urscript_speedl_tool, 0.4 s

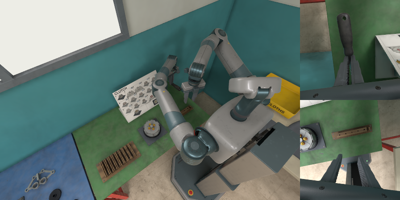R 207 757 556, 0 100 0, 97 0 25, 46. L 129 960 915, 2 100 -3, -78 -1 -63, 6. Base. Camera 1065, -6 80 60, 100 8 0

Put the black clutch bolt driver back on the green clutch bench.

speedl(in_tool([0.000, 0.000, 0.000, 0.00, 0.00, 0.00]), a=5) # right
rq_move(164) # right
speedl(in_tool([-0.025, -0.003, 0.059, 0.00, 0.00, 0.00]), a=5) # left
rq_move(255) # left
set_base([0.000, 0.000, 0.000])
